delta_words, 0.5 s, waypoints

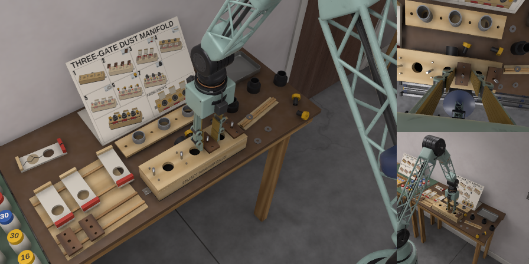R 43 1027 831, -1 100 0, 80 0 60, 54. Camera 1117, 1 77 64, 100 -1 0

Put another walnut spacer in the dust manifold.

R up 21 tipaway 0
